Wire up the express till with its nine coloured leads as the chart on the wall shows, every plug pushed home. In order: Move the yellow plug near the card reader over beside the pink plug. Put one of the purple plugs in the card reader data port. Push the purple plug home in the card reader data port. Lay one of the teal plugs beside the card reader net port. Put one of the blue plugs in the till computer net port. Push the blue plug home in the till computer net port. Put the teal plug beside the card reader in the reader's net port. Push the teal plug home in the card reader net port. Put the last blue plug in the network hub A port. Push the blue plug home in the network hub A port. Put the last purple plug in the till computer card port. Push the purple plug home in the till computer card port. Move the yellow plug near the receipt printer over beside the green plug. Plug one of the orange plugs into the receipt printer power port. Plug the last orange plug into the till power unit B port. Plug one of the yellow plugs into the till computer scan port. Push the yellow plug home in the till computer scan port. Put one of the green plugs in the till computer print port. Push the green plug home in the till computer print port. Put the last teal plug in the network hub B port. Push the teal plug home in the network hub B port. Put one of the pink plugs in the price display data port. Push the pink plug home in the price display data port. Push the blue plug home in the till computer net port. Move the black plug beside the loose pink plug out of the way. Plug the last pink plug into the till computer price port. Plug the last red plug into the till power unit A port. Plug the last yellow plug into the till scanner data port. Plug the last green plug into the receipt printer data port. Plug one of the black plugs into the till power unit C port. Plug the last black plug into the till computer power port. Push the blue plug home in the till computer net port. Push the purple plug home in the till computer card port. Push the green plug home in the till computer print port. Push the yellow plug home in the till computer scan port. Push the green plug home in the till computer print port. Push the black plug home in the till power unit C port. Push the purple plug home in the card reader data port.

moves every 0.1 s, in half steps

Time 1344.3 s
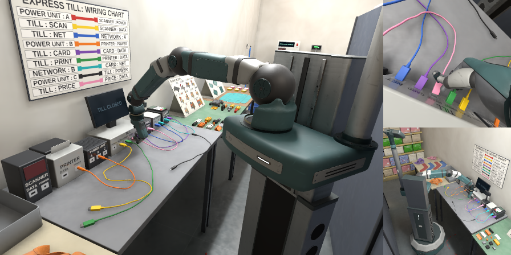C521 R434626524450580534566561456000t554553613i520531611m505537570e494519464

Ri501511506
Ri501512508
R500498498i501509506
R499496494i501508505
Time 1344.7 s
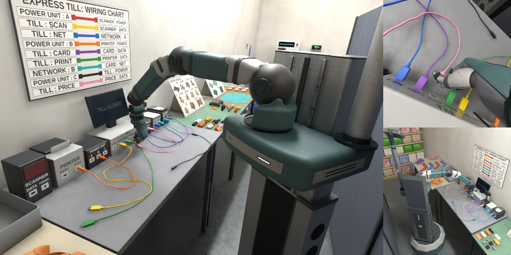C521 R434625524450580534566561456000t554553613i521544619m505537570e494519464

R500496494i500503502
R506498492i500501500
R515500492
R519500493i500499499
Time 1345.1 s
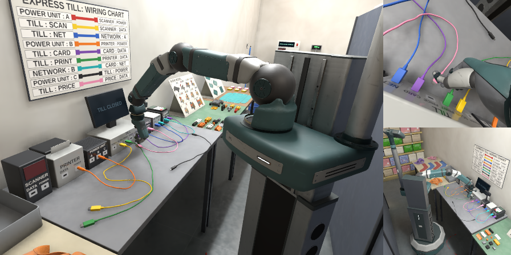C521 R436625523450579534566561456000t554553613i521546620m505537570e494516464

R519504495
R516506496
R508506500
R504504499
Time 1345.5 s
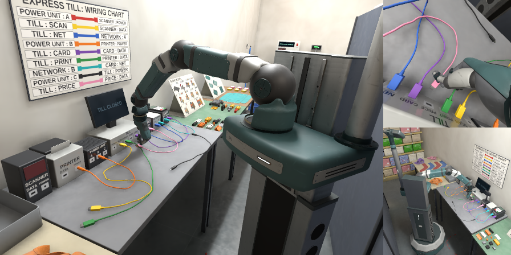C521 R439626522450580534566561456000t554553613i521545620m505537570e495514464

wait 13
Rt502500499
hold
hold
hold
hold
hold
hold
hold
R488510501500502500500
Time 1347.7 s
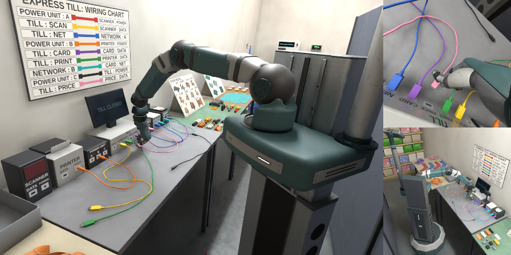C521 R439626522450580534566561456000t556553612i521545620m505537570e495514464

R480522501
R484528500500502500500
R492524500
R500518502
